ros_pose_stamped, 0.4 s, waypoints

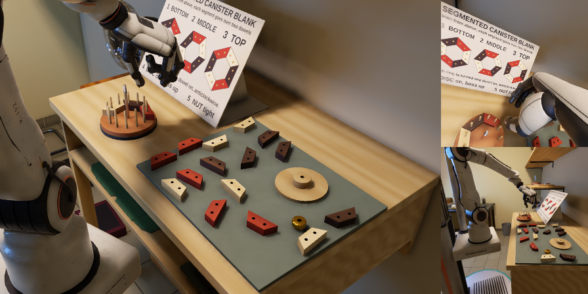R 516 111 148, 11 13 -99, 76 -65 0, 35, tips 21 38 177, 34 95 178, 9 94 178, -14 58 88, -31 56 80. Base. Camera -276 -559 661, 70 42 -57, 52 -85 2
pose: {position: {x: 0.5156, y: 0.1114, z: 0.1483}, orientation: {x: -0.904, y: -0.418, z: -0.076, w: 0.036}}
gripper: {position: 0.0352}
thumb: {thumb_x: 0.0213, thumb_y: 0.0381, thumb_z: 0.1770}
index: {index_x: 0.0342, index_y: 0.0948, index_z: 0.1784}
middle: {middle_x: 0.0093, middle_y: 0.0944, middle_z: 0.1780}
ring: {ring_x: -0.0139, ring_y: 0.0579, ring_z: 0.0878}
little: {little_x: -0.0309, little_y: 0.0562, little_z: 0.0800}
base: {forward: 0.0000, left: 0.0000, turn_left: 0.000}

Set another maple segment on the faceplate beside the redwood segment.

pose: {position: {x: 0.4847, y: -0.0336, z: 0.1449}, orientation: {x: -0.959, y: -0.272, z: -0.080, w: 0.021}}
thumb: {thumb_x: 0.0214, thumb_y: 0.0378, thumb_z: 0.1770}
index: {index_x: 0.0342, index_y: 0.0951, index_z: 0.1784}
middle: {middle_x: 0.0093, middle_y: 0.0945, middle_z: 0.1780}
ring: {ring_x: -0.0139, ring_y: 0.0567, ring_z: 0.0934}
little: {little_x: -0.0300, little_y: 0.0556, little_z: 0.0843}
